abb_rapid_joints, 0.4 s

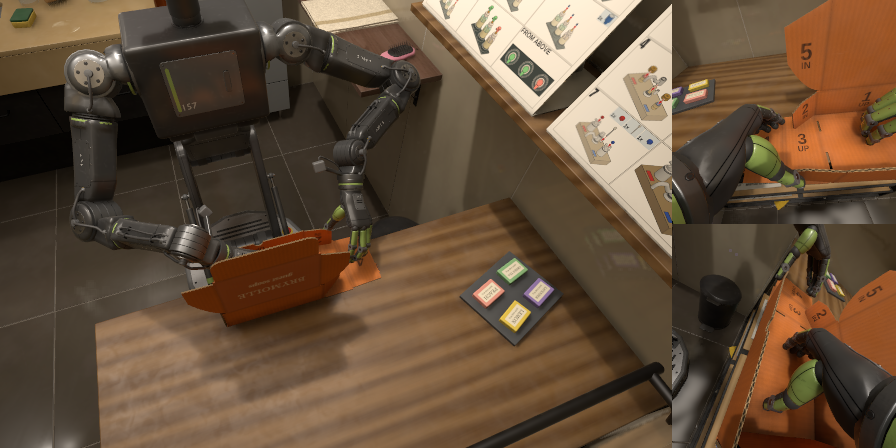R joints 38 20 -45 97 60 -76 -30, 444 -7 837, 2 1 -100, 20 98 2, 86, tips 16 -3 124, 21 97 125, 3 98 125, -13 98 122, -28 98 106. L joints 22 65 -46 127 25 -50 89, 437 202 871, 17 -47 -87, -97 -24 -6, 90, tips 15 6 125, 21 -99 125, 4 -99 126, -13 -100 122, -28 -100 105. Torso joints 418. Base. Camera 963 -26 1734, -55 23 -81, 35 93 3
T_ROB_R: MoveAbsJ [37.8,20.2,-44.9,97.1,59.7,-75.8,-29.7], vmax, fine, tool0;
T_ROB_R: g_MoveTo 85.9;
T_ROB_R: Set_thumb [15.7,-3.5,124.3];
T_ROB_R: Set_index [21.1,96.9,125.3];
T_ROB_R: Set_middle [3.4,97.9,125.4];
T_ROB_R: Set_ring [-12.5,97.8,121.9];
T_ROB_R: Set_little [-28.1,97.6,105.6];
T_ROB_L: MoveAbsJ [22.3,65.1,-46.0,127.3,25.1,-50.0,88.9], vmax, fine, tool0;
T_ROB_L: g_MoveTo 89.8;
T_ROB_L: Set_thumb [14.7,5.6,124.8];
T_ROB_L: Set_index [20.7,-99.2,125.3];
T_ROB_L: Set_middle [4.2,-99.3,125.5];
T_ROB_L: Set_ring [-12.5,-99.8,121.7];
T_ROB_L: Set_little [-27.7,-99.8,104.8];
Set_torso [418.5];
Set_base [0.0,0.0,0.0];

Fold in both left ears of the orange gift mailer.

T_ROB_R: MoveAbsJ [37.1,20.3,-45.4,96.0,59.3,-75.5,-30.1], vmax, fine, tool0;
T_ROB_R: g_MoveTo 70.9;
T_ROB_R: Set_thumb [15.7,3.5,125.3];
T_ROB_R: Set_index [21.0,96.6,125.0];
T_ROB_R: Set_middle [3.5,92.9,126.4];
T_ROB_R: Set_ring [-12.6,97.6,121.9];
T_ROB_R: Set_little [-28.1,97.5,105.7];
T_ROB_L: MoveAbsJ [35.7,53.0,-52.4,119.0,37.8,-57.1,71.3], vmax, fine, tool0;
T_ROB_L: g_MoveTo 90.1;
T_ROB_L: Set_thumb [15.0,5.7,124.8];
T_ROB_L: Set_index [21.1,-98.9,126.0];
T_ROB_L: Set_middle [3.7,-98.9,125.3];
T_ROB_L: Set_ring [-12.5,-99.4,121.7];
T_ROB_L: Set_little [-27.4,-100.0,104.4];
